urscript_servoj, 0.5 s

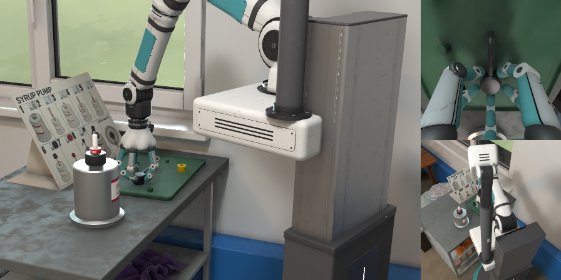R joints 5 60 93 0 26 -155, 600 -45 32, 0 0 -100, -87 49 0, 45, tips 0 -31 147, 29 -9 146, 18 24 146, -18 24 146, -29 -9 146. Torso joints 822. Base. Camera -700 1194 692, 61 -74 -29, -76 -64 2
servoj([0.0828, 1.0549, 1.6280, -0.0051, 0.4577, -2.7044])
rq_move(183)
set_thumb([0.000, -0.031, 0.147])
set_index([0.029, -0.009, 0.146])
set_middle([0.018, 0.024, 0.146])
set_ring([-0.018, 0.024, 0.146])
set_little([-0.029, -0.009, 0.146])
set_torso([0.822])
set_base([0.000, 0.000, 0.0000])

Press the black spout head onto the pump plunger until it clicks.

servoj([0.0829, 1.0559, 1.6236, -0.0041, 0.4639, -2.7027])
rq_move(198)
set_thumb([0.000, -0.025, 0.147])
set_index([0.026, -0.009, 0.146])
set_middle([0.016, 0.021, 0.147])
set_ring([-0.016, 0.021, 0.147])
set_little([-0.023, -0.008, 0.147])
set_base([0.000, 0.000, 0.0003])
